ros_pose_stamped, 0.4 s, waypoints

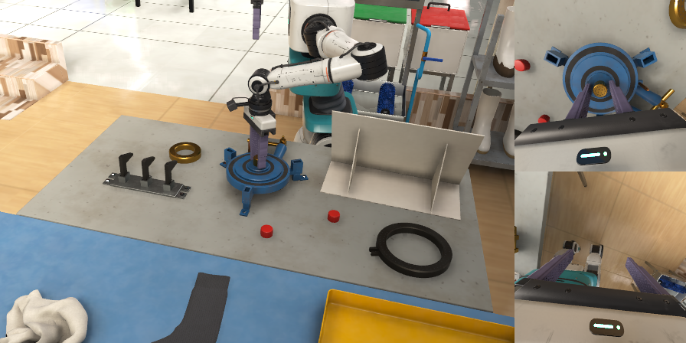R 265 -150 1091, 0 0 -100, 0 -100 0, 128. L 227 484 893, 0 0 -100, 46 -89 0, 44. Base. Camera 197 1797 1722, 2 -83 -55, -100 -4 3
right_pose: {position: {x: 0.2652, y: -0.1500, z: 1.0911}, orientation: {x: 1.000, y: 0.000, z: 0.000, w: 0.000}}
right_gripper: {position: 0.1280}
left_pose: {position: {x: 0.2266, y: 0.4842, z: 0.8930}, orientation: {x: -0.972, y: -0.234, z: 0.001, w: 0.002}}
left_gripper: {position: 0.0439}
base: {forward: 0.0000, left: 0.0000, turn_left: 0.000}

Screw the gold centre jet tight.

right_pose: {position: {x: 0.2653, y: -0.1501, z: 1.0916}, orientation: {x: 1.000, y: 0.000, z: 0.000, w: 0.000}}
left_pose: {position: {x: 0.2269, y: 0.4838, z: 0.8927}, orientation: {x: -0.795, y: -0.607, z: 0.002, w: 0.002}}
left_gripper: {position: 0.0339}
base: {forward: 0.0006, left: -0.0001, turn_left: 0.000}
